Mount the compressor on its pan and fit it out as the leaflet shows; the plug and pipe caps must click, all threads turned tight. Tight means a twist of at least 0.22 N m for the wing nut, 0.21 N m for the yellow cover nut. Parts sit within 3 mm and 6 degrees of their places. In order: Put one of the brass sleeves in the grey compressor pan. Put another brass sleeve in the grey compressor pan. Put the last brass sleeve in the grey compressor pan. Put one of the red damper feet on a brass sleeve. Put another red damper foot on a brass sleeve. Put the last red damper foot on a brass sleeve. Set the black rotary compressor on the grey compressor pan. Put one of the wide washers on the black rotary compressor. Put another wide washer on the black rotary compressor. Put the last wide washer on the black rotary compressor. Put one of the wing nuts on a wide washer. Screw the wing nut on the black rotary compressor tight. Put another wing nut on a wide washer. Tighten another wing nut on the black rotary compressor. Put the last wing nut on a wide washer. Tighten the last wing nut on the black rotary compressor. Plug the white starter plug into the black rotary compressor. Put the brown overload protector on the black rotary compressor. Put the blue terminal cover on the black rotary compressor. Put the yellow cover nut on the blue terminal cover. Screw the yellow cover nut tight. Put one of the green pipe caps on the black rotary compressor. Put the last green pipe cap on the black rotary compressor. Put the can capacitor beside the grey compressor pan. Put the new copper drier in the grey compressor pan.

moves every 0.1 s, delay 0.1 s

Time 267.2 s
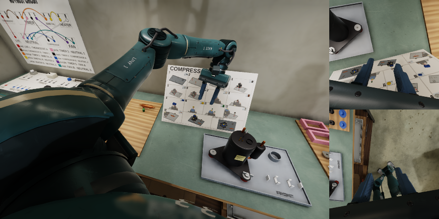C542 R620575221500600500512500401047e611533148 L545596367480594472422501562045e493534343 E548541

B508492535
B505496521
hold
hold
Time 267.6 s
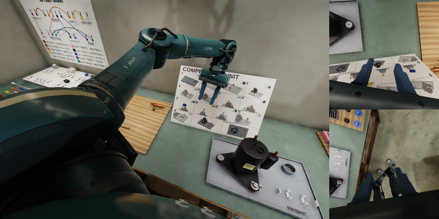C542 R620575221500600500512500401047e611533148 L545596367479594472422501562045e493534343 E548541

hold
hold
hold
hold
L499491500
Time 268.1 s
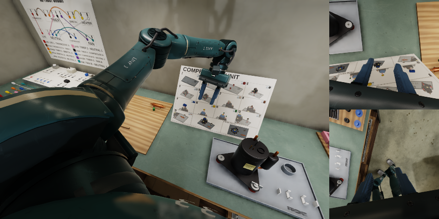C542 R620575221500600500512500401047e611533148 L545596367479594472422501562045e493534343 E548541

L497482500500499500500
L493484501500495500500
L488492502500490500507
L483499503500486500500
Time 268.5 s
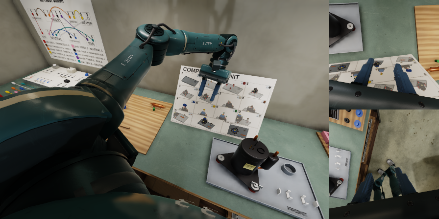C542 R620575221500600500512500401047e611533148 L543591367481594471419501558045e489531344 E548541

L480501503500482500500
L478503502500481500500
L477504503500480500500
L476504504500480500500
